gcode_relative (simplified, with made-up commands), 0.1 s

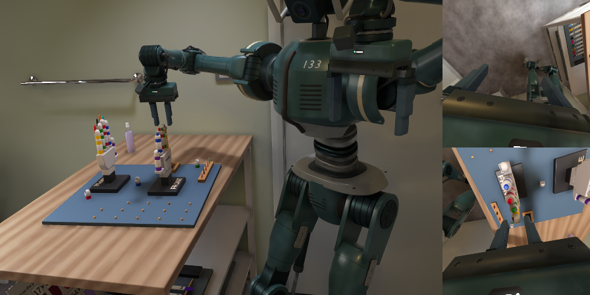R 325 -375 229, -10 -10 -99, 69 -73 0, 32. L 352 386 373, 0 0 -100, 0 -100 0, 110. Base. Camera 891 771 552, -53 -78 -32, -81 58 -7

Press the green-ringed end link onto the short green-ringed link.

T1 G91 G1 X-6.8 Y-2.9 Z2.4 A0.5 B-0.5 C-4.9 S31.7
